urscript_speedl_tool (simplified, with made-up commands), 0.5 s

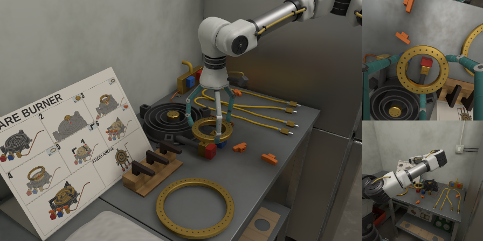R 93 564 856, 1 100 -1, -79 0 -61, 117, tips 0 -65 199, 56 33 199, -56 33 199. Base. Camera 1489, 0 53 85, 100 0 0

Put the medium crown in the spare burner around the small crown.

speedl(in_tool([-0.252, 0.003, -0.003, 0.00, 0.00, 0.00]), a=5)
rq_move(106)
set_thumb([0.000, 0.000, 0.000])
set_index([0.000, 0.000, 0.000])
set_middle([0.000, 0.000, 0.000])
set_base([0.000, 0.000, 0.000])
